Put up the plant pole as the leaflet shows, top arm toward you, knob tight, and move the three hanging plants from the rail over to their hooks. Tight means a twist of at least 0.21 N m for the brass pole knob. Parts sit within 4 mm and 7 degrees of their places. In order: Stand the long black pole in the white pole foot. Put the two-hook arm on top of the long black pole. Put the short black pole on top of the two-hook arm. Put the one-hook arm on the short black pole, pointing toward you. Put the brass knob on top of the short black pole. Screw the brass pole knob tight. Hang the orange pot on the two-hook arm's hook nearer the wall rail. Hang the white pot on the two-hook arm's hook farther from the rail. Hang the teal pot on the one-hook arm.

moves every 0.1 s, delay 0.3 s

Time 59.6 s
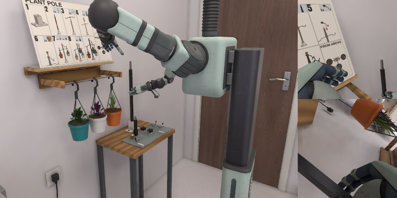C515 R470587607423530556441500419011t513526604i520549605m505549605r492536547e548513590 L459514523539572558564524427080t513510603i518411604m503411605r489410602e471485407

R501505499
R502505499
R501504499
R501505499
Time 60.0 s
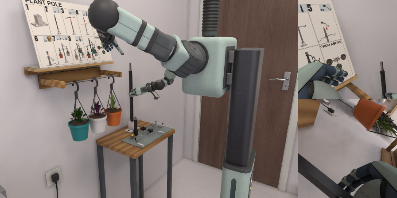C515 R470589607423531556441500419011t513526604i520549605m505549605r492536547e548515590 L459514523539572558564524427080t513510603i518411604m503411605r489410602e471485407

R501505499
R501505499
R501504499
R501504499
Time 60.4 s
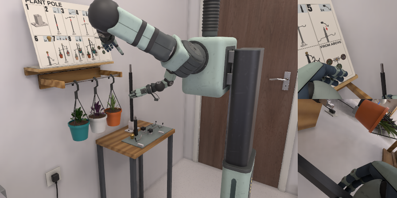C515 R470592607423531557441500419011t513526604i520549605m505549605r492536547e547517590 L459514523539572558564524427080t513510603i518411604m503411605r489410602e471485407

R501504499
R501505499
R501505499
R501505499
